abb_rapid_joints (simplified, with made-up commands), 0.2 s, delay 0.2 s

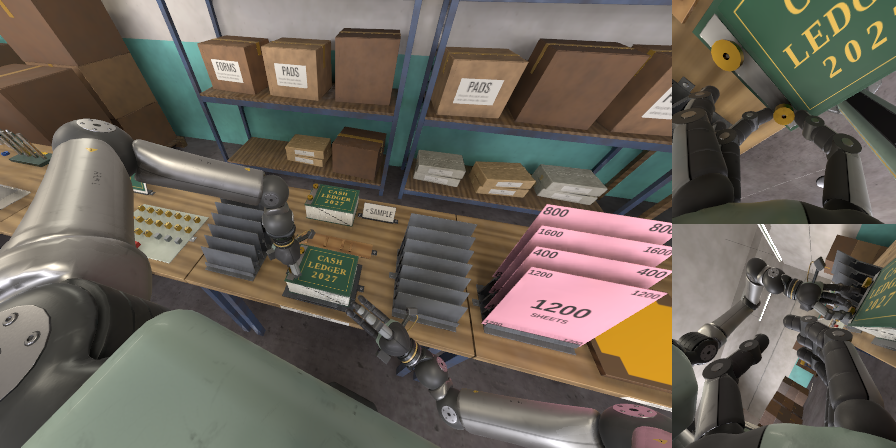R joints 45 29 -126 91 65 37 -143, 344 70 192, 14 90 41, 42 32 -85, 32, tips 0 -27 146, 23 9 146, 0 23 147, -23 23 147. L joints 99 60 -125 120 -64 -9 -157, 408 317 113, 0 1 -100, -55 -84 0, 23, tips 0 21 145, 23 -78 145, 0 -20 147, -23 -79 145. Torso joints 866. Base. Camera 126 34 750, 60 27 -75, 41 -91 0
T_ROB_R: MoveAbsJ [45.1,29.5,-126.5,91.0,65.4,37.1,-142.8], v10, fine, tool0;
T_ROB_R: g_MoveTo 32.4;
T_ROB_R: Set_thumb [0.0,-27.1,145.5];
T_ROB_R: Set_index [23.0,8.6,146.1];
T_ROB_R: Set_middle [0.0,23.0,146.5];
T_ROB_R: Set_ring [-23.0,22.7,146.7];
T_ROB_L: MoveAbsJ [98.9,60.0,-125.4,119.5,-63.8,-9.4,-157.1], v10, fine, tool0;
T_ROB_L: g_MoveTo 23.3;
T_ROB_L: Set_thumb [0.0,21.2,144.6];
T_ROB_L: Set_index [23.0,-78.0,144.8];
T_ROB_L: Set_middle [0.0,-19.8,146.8];
T_ROB_L: Set_ring [-23.0,-79.2,144.9];
Set_torso [865.9];
Set_base [0.0,0.0,0.0];

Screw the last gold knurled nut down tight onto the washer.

T_ROB_R: g_MoveTo 31.8;
T_ROB_R: Set_thumb [0.0,-27.3,145.6];
T_ROB_R: Set_index [23.0,8.5,146.1];
T_ROB_R: Set_middle [0.0,23.0,146.3];
T_ROB_R: Set_ring [-23.0,23.4,146.7];
T_ROB_L: MoveAbsJ [95.7,61.1,-121.0,119.2,-65.9,-9.9,-120.1], v100, fine, tool0;
T_ROB_L: g_MoveTo 32.6;
T_ROB_L: Set_thumb [0.0,25.9,144.6];
T_ROB_L: Set_index [23.0,-95.1,134.6];
T_ROB_L: Set_middle [0.0,-24.8,146.8];
T_ROB_L: Set_ring [-23.0,-95.3,135.2];
Set_base [-0.1,0.0,0.0];
